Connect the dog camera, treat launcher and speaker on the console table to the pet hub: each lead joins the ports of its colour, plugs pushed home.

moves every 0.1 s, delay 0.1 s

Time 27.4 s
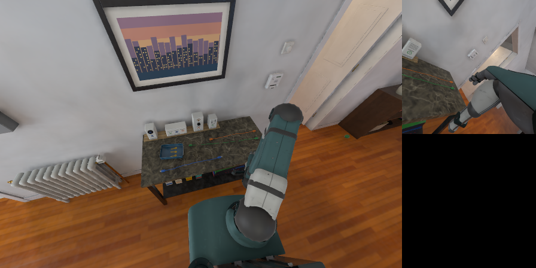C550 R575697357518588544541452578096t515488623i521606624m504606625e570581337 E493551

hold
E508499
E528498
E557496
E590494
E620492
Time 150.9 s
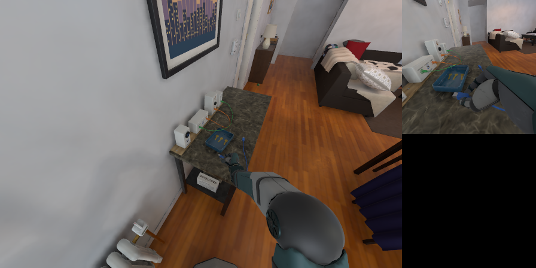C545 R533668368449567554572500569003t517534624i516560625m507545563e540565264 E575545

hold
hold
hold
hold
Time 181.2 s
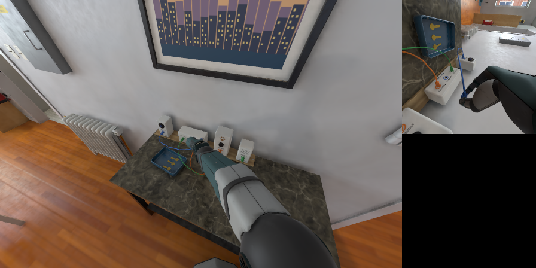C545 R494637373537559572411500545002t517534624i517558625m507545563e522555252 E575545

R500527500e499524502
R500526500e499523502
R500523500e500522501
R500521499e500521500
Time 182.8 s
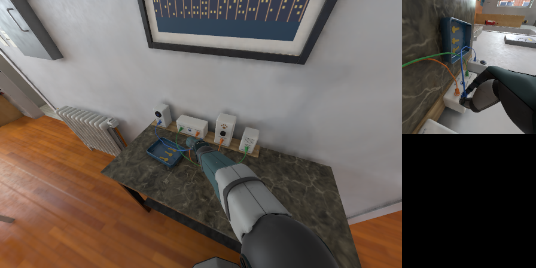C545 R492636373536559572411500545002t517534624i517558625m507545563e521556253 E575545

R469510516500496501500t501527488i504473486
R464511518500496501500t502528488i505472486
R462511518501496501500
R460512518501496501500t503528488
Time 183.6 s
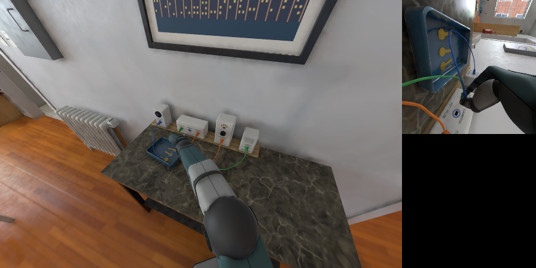C545 R466646388528560575407499536002t516534624i516557625m507545563e510574264 E575545

R501515519501501500500
R504507517
R504502510500501500500
hold
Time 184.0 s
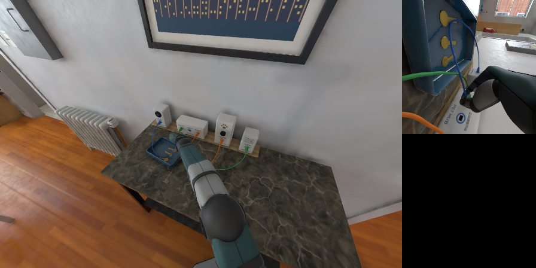C545 R466651395529559575407499537002t516534624i516557625m507545563e509586270 E575545

hold
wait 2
R500499500
hold
hold
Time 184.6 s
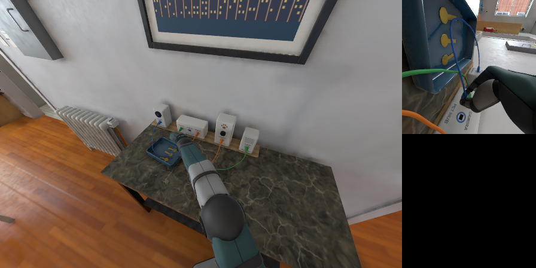C545 R466651396529559575407499538002t516534624i516557625m507545563e509587270 E575545

hold
R507500504501501500500
R514501509501502500500
R516501512501503500500
R513500512501502500500
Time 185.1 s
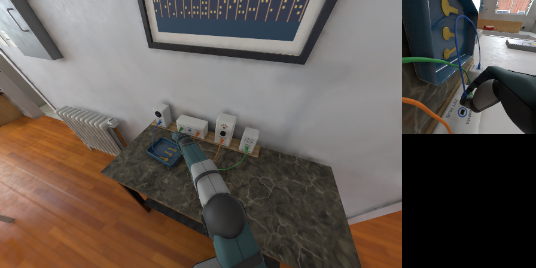C545 R471651399531559575408498540002t516534624i516557625m507545563e510589272 E575545

R510499510501502500500
R507500508
R503499507
R502500506
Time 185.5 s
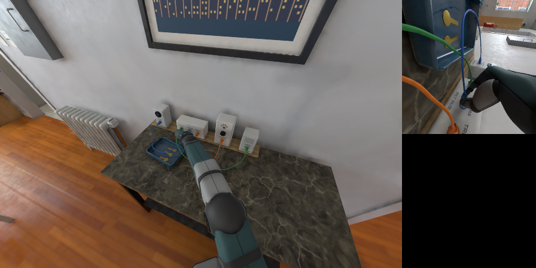C545 R474651402532558575409498541002t516534624i516557625m507545563e511592273 E575545

hold
hold
hold
hold
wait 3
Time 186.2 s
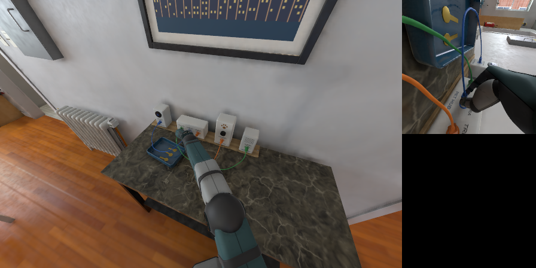C545 R474651403533558575409498541002t516534624i516557625m507545563e511593274 E575545

R503500502t504531486i505471485
R505500503500501500500t504532485i506470484
R506500504
R505500505
R506500507501501500500
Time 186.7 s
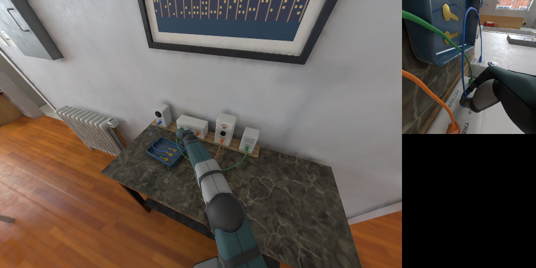C545 R475651404533558574409498542002t516534624i516557625m507545563e512594274 E575545

R507500508
R508501509
R507501509500501500500
R507500508
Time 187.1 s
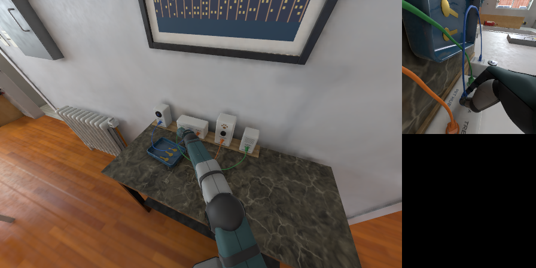C545 R476651405533558574409498542002t516534624i516557625m507545563e512596275 E575545

hold
R506501507
hold
hold
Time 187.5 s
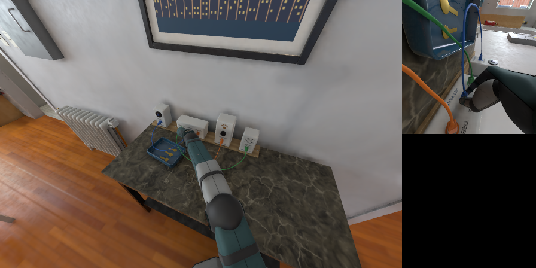C545 R476651406534558574410498543002t518534624i516557625m507545563e512598276 E575545

R504501503
R502501501
R500501499
R500500498500500500500
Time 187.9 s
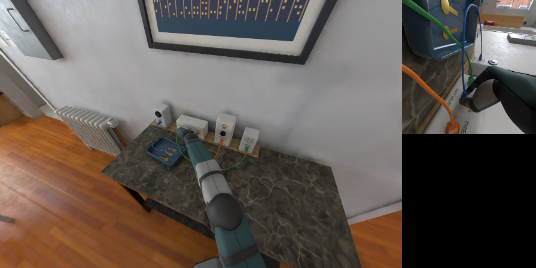C545 R475651405533558574409498542002t517534624i516558625m507545563e512596275 E575545

R500500498
R500500498
R499500498
R499500499500500500500
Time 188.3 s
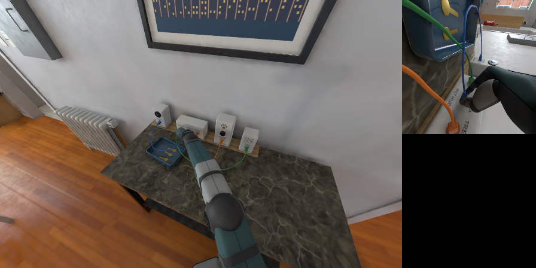C545 R475651405533558574409498542002t516534624i516558625m507545563e512596274 E575545

hold
hold
Rt503524490i505476489
Rt501509497i502491497
R500500498t500499500i500501500
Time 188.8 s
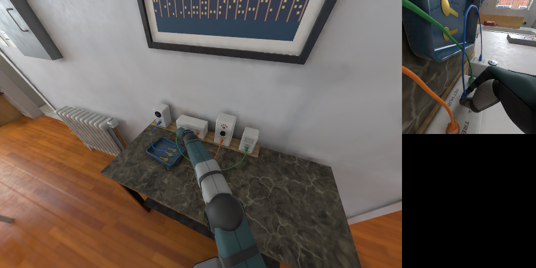C545 R475651405533558575409498542002t516534624i516558625m507545563e512596275 E575545

Rt500497500i500503500
R500499499t500496500i499505500
Rt500493500i499508500m500501503
Rm500499504
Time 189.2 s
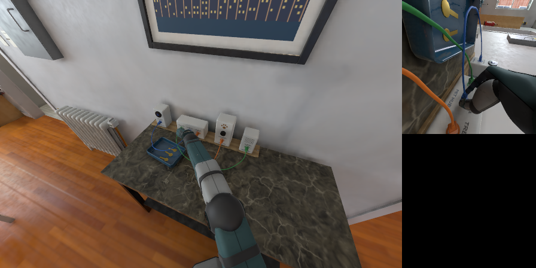C545 R475651405533558574409498542008t516530624i515562625m507545563e512595275 E575545

Rt500497500i500504500m500499508
R500499499t500496500i500505500m500500505
R497494492500499500500m500501504
R494488485m500500502
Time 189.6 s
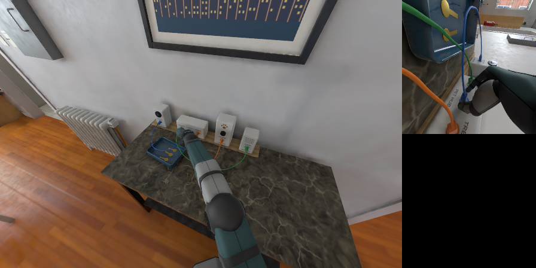C545 R475651404533558574409498542018t516524624i515570625m507544570e512595274 E575545

R494485479500498500500m499500502
R497487477
R503489474m500500502
R509489470
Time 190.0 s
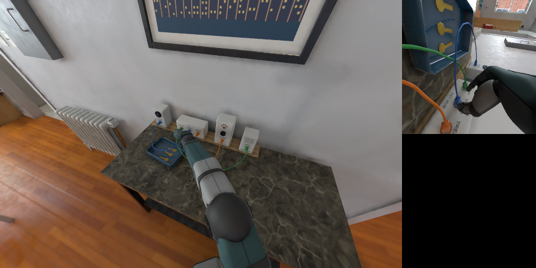C545 R473645396531558575408498540020t515523624i515572625m506544572e512583270 E575545

R514488462
R518486455
R520485451
R521486451
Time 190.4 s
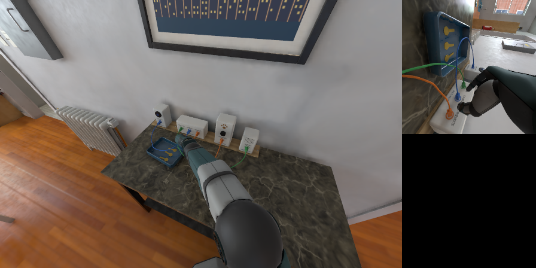C545 R480639377531557576408497540020t515522624i515572625m507544574e516561256 E575545

R521486451
R521486451499501500500
R522486451
R521486453
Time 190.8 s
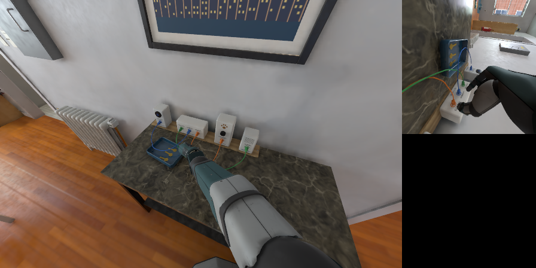C545 R487634358531557576409497540020t515522624i515572625m507544574e520550245 E575545

R518488459
R515491468
R509495483
R504498495
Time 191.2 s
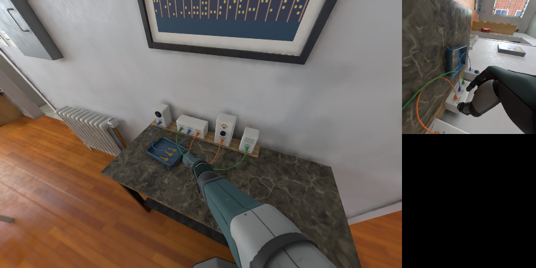C545 R493630343532558575409497541020t515522624i515572625m507544574e526541231 E575545

hold
hold
R501499500
hold
R505499501498502501500
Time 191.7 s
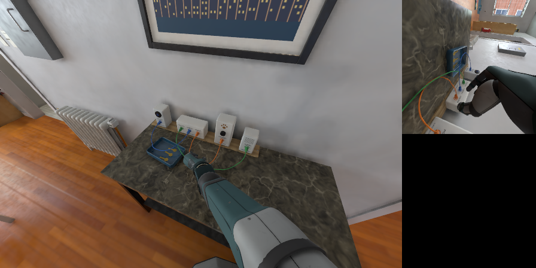C545 R494629342532558575409498541020t515522624i515572625m507544574e526540229 E575545

R514499502495505502500
R523499503492508504500
R530498503490511505500
R534498504488512506500
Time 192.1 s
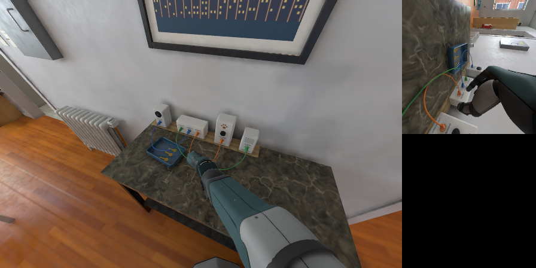C545 R499629343535564569412498547020t515522624i515572625m507544574e528540229 E575545

R535498505488513506500
R535498505488513506500
R535498505489513506500
R535498505489514506500
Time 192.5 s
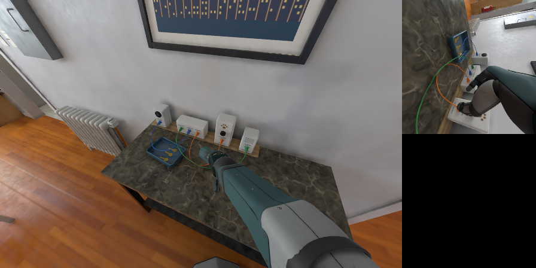C545 R513629344540577550422500562020t516522624i515572625m507544574e531539229 E575545

R535498505489514506500
R536499505490514506500
R536499505490514506500
R535498504490514506500
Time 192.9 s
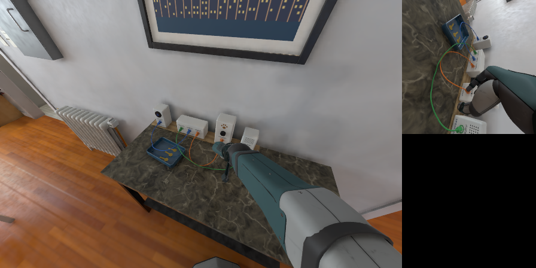C545 R528629345540588527437505578020t516522624i515572625m507544574e535541233 E575545

R535498504490514506500
R535499505491514505500
R535500505491515506500
R535499504491515506500
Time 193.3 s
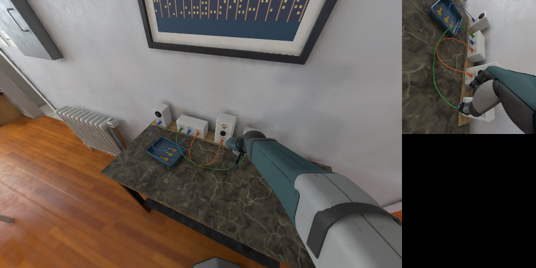C545 R540629346537593508452511587020t515522624i515572625m507544574e538543237 E575545

R535499504491515505500
R536499504491515505500
R536500505491515505500
R535500504492515505500
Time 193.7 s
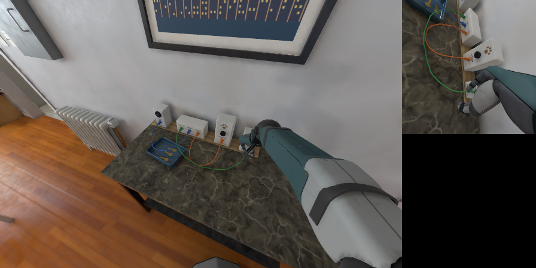C545 R556629347527595486473521594020t516522624i515572625m507544574e544548245 E575545

R535500504492515505500
R533499503492514505500
R529500503493512504500
R520500501495509503500
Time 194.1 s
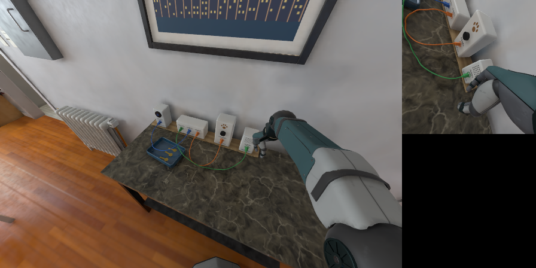C545 R567629349517594472489530595020t516522624i515572625m507544574e548553251 E575545

R510500500
hold
hold
hold
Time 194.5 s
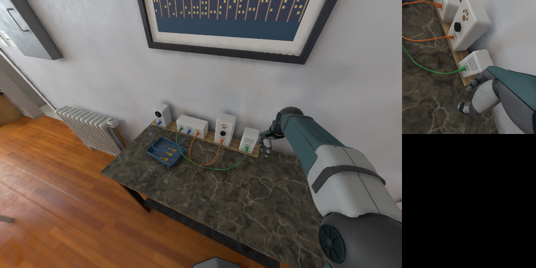C545 R572629349512593467495534594020t516522624i515572625m507544574e551556254 E575545

hold
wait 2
R497501502501494498500
R494503504502489496500
R492504505502485495500
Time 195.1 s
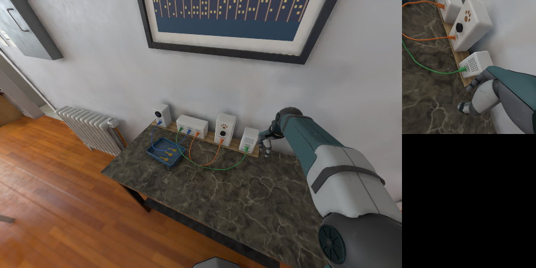C545 R572629349516593468491534594020t516522624i515572625m507544574e551556254 E575545

R491505505502484494500
R491505505502483494500
R490505505502483494500
R491505505503483494500
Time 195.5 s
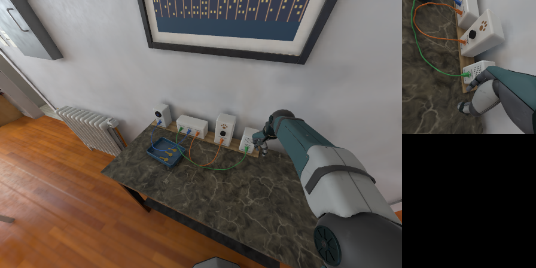C545 R568631352531592477469532590020t516522624i515572625m507544574e548556254 E575545

R491505505503483493500
R490505504503483493500
R490505504502483493500
R491505505502484493500
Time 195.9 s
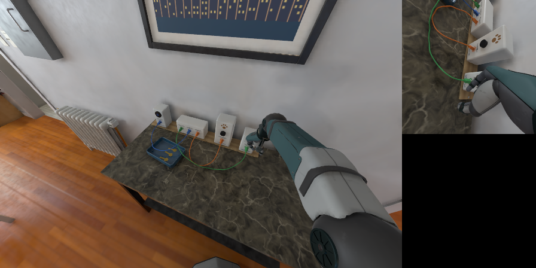C545 R565633354543590489453532582020t516522624i515572625m507544574e547555253 E575545

R491505505502484493500
R491505504503483493500
R491505504503483492500
R492505504503484492500
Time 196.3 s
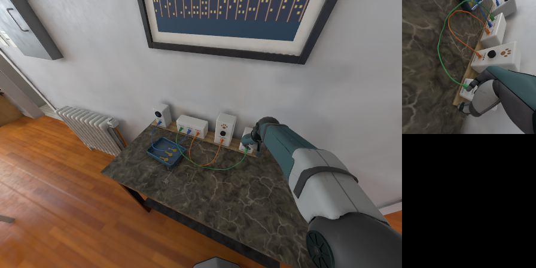C545 R562635357553585504438536570020t516522624i515572625m507544574e545554253 E575545

R491506505503484492500
R491506505503484492500
R491506504503484492500
R492505504503484492500
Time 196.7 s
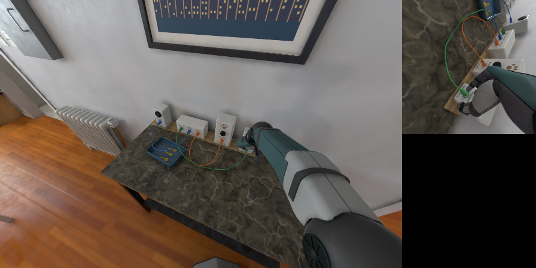C545 R559637360560578520428541556020t516522624i515572625m507544574e543554252 E575545

R492505504503484491500
R492506505503484491500
R492507505503485491500
R494508506503485491500
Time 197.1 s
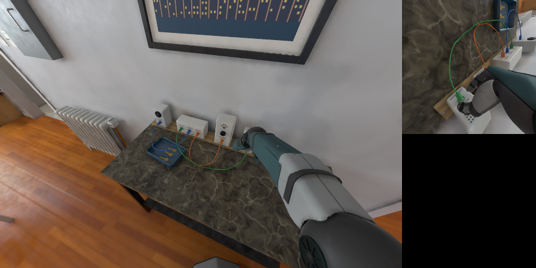C545 R556639362563568538423548541020t516522624i515572625m507544574e541554252 E575545

R496511507503486491500
R502515508502491494500
R507517509501496497500
R510515509500500499500
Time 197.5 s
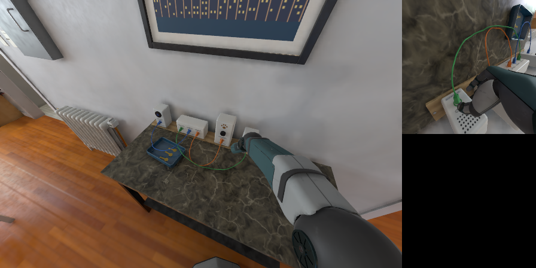C545 R556644366562560550422556530020t516522624i515572625m507544574e541555254 E575545

R509514508
R509512507501501500500
R508511506501501500500
R505507503500501500500
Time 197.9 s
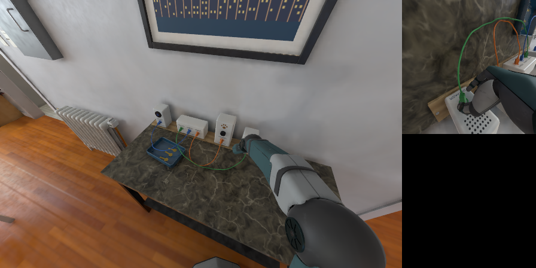C545 R560651370563560549423556531020t516522624i515572625m507544574e542561259 E575545

R502502501
hold
Rt500504500i500495500
R500500500
Rt500504500i500494500
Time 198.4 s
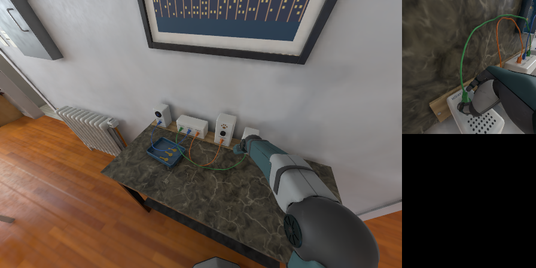C545 R560651370564560549423556531019t516523624i515571626m507544574e543561260 E575545

Rt499503500i500494500
Rt499503500i500494500
Rt500503500i501494500
Rt500504500i501494500
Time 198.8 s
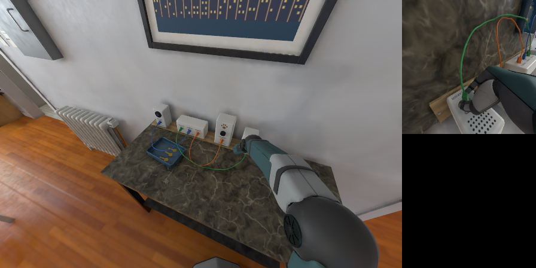C545 R560651370564560549423556531010t515528624i515562626m507544574e543561260 E575545

Rt500504500
Rt500504500i500499499
Rt500504500
Rt500502499i500494498
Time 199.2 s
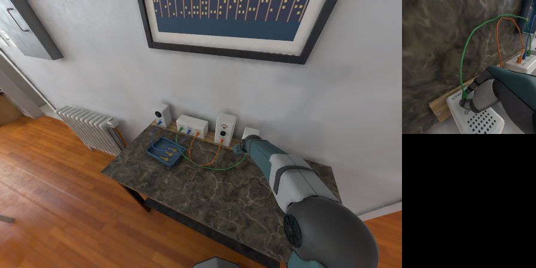C545 R560651370564560549423556531005t515532624i516560626m507544574e543561260 E575545

Rt501508497i502486496m500499498
Rt501514495i503480493m500500497
Rt502517495i504480493m500500497
Rm500500497
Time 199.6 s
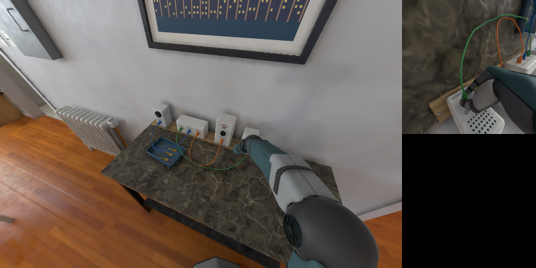C545 R560651370564560549423556531003t515533624i516558625m507544571e543561260 E575545

Rt502517494i503482493m500500497
Ri500481492m500500497
Rm500500497
hold
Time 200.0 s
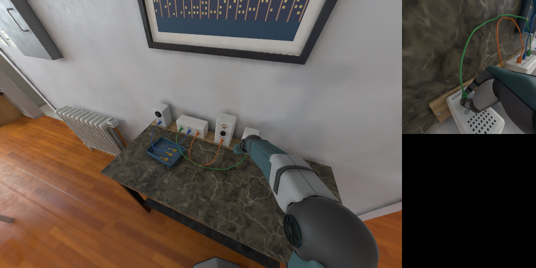C545 R560651370564560549423556531002t515533624i516557626m507544567e543561260 E575545

Rt503520493i504478491m500500497
R502499500t504529487i506470484m500500497
R503498500t505530486i507469483
R504498501500501500500t505531486i506467483m500501498
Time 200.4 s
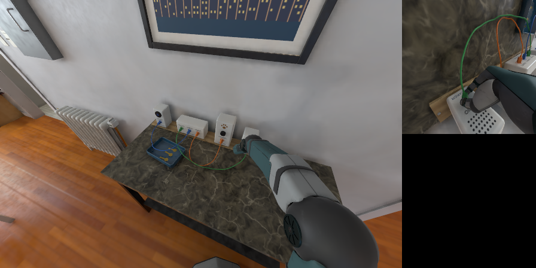C545 R560651370564560549423556531002t515534623i517557626m507544564e543561260 E575545

R505498503
R505498505
R506498506
R506498507
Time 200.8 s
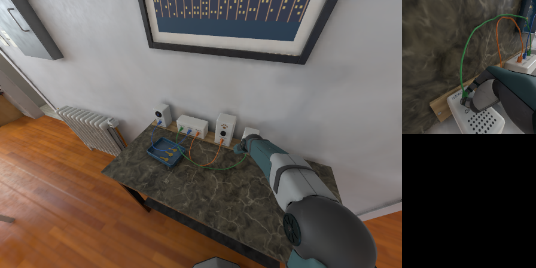C545 R561651370564560548423556531002t515535623i516558626m507545563e543562260 E575545

R506498507
R506498507
hold
hold
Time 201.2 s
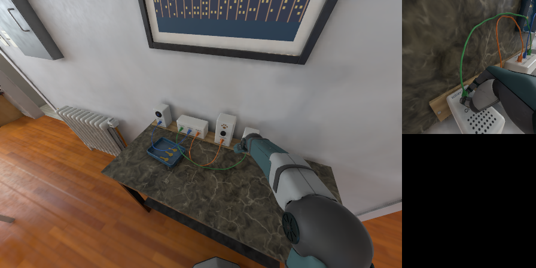C545 R561651371564560548423556531001t517536623i516559626m507545563e543562261 E575545

R504499503
R502499501
R500499499
R499499498501500500500
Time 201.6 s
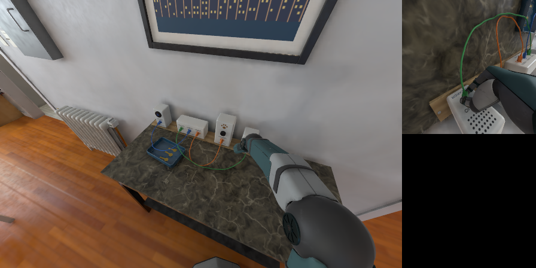C545 R561651370564560548423556531001t516536623i516559626m507545563e543562260 E575545

R500499498
R500499498
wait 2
Rt501515495i503481493
Rt500501500i500499500
Rt500498500i500502500
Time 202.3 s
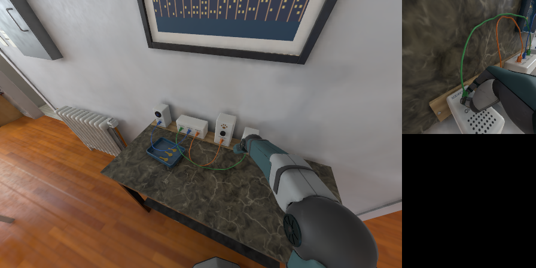C545 R560651370564560549423556532002t516535623i515559626m507545563e543561260 E575545

Rt500496500i500504500
Rt500491500i500509499m500500502
Rt500491500i500508498m500501504
Rt500496501i500504499m500500505
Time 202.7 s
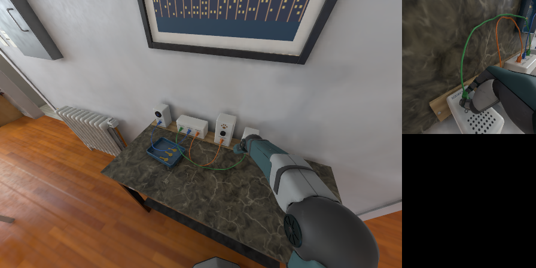C545 R560651370564560549423556532012t515529624i515566626m507545564e543561260 E575545

Rm500498507
R497497497500499500500t500497500i500502500m500498507
R490491492500498500500m500498504
R486485488500499501500t500497500m499500502
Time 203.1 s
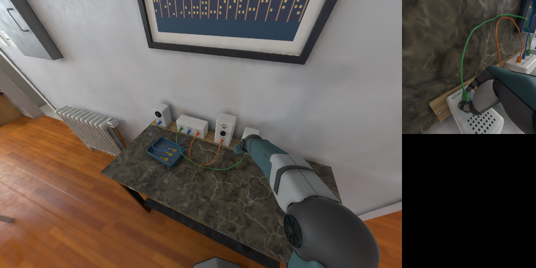C545 R560651370564560549423556531016t515526624i515569625m507543571e542561259 E575545

R487483487499502503500m499500501
R493485489498505504500
R497489491498507505500
R501490492498510507500
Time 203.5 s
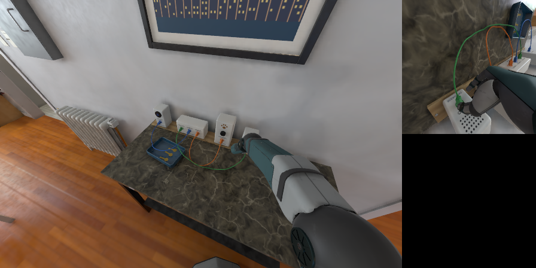C545 R555644365563562547422554532019t515523624i516571625m506543574e541555254 E575545

R503488492497513508500
R504487491496515509500
R505487490496517510500
R505487490496517510500
